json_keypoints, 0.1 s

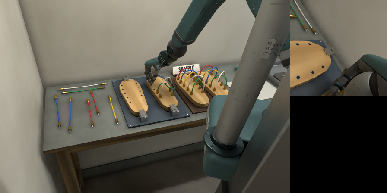R 388 445 57, 3 -1 -100, 58 81 0, 0, tips 17 41 124, 21 53 124, 4 50 121. Base. Camera -436 279 612, 77 18 -61, 27 -96 6
{"arm": {"points": [385.3, 446.3, 176.6, 382.7, 436.4, 56.6, 394.3, 452.7, 56.7], "thumb": [16.7, 40.8, 123.9], "index": [21.2, 52.7, 124.1], "middle": [4.3, 49.7, 121.2]}, "base": [0.0, 0.0, 0.000]}

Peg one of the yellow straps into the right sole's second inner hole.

{"arm": {"points": [385.8, 445.7, 169.5, 382.9, 435.4, 49.5, 394.5, 451.7, 49.5], "thumb": [15.7, 41.7, 124.0], "index": [21.2, 49.5, 123.4], "middle": [4.4, 49.5, 121.2]}, "base": [0.1, 0.0, 0.000]}
